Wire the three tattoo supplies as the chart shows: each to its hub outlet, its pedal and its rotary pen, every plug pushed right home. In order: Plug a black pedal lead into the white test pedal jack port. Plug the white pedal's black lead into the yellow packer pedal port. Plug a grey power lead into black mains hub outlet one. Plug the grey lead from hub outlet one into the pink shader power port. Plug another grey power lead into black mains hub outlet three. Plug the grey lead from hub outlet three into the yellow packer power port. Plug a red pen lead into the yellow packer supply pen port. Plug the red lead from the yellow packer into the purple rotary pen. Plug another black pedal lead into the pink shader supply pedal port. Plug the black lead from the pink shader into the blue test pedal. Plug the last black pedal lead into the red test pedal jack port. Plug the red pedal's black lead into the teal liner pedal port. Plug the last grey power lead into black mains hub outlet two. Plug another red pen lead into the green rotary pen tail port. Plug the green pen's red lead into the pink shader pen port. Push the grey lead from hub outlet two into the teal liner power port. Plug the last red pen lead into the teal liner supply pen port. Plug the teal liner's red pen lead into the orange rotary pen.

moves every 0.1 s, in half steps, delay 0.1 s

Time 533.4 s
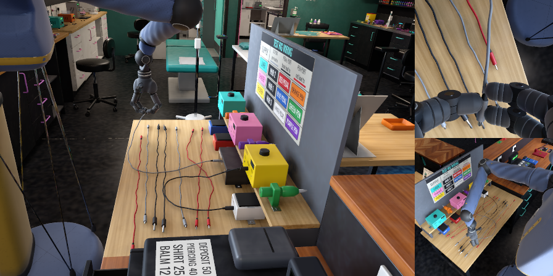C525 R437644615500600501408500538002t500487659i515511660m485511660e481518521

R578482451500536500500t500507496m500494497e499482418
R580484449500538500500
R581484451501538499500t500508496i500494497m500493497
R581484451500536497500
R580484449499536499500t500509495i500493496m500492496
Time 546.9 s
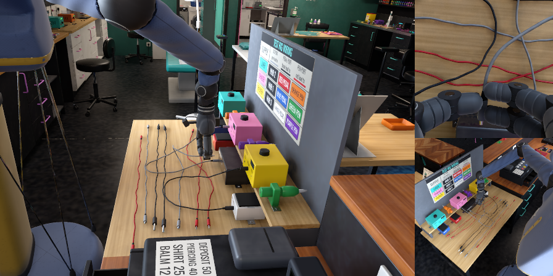C525 R505655522502600500487500599001t500487659i515509660m485511661e456512441

R516588507e515548534
R523564505e515540534
R527540507e513528529
R518516507501500499500
hold
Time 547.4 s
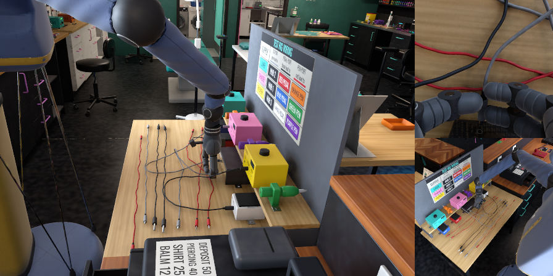C525 R511671523502600501487500599001t500487659i515509660m485511661e459520449

hold
hold
hold
hold
R500496500
R503496500
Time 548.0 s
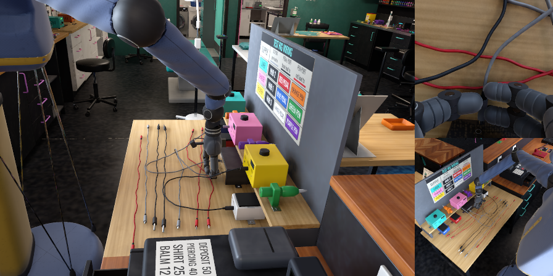C525 R511671523502600501487499599001t500487659i515509660m485511661e459520449

R503496500
R504496501
R506496500499500501500
R507496501
R509496503
